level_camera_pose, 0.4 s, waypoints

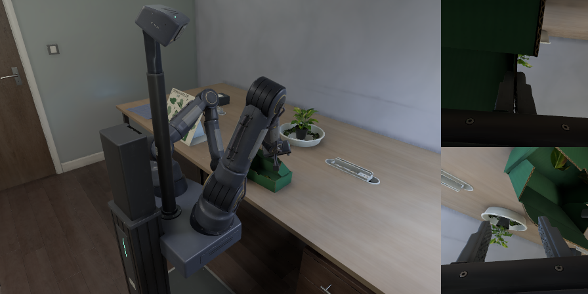R 268 628 1126, 35 65 68, -93 32 17, 58. L 153 745 1310, 71 19 68, -69 1 72, 2. Base. Camera 848, 0 46 89, 100 0 0
R567657531535565568407532517058 L538686578571519568431501572002 B500500500

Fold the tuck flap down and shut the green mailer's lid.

R563654540523578557406533492058 L538686578571519567431502572000
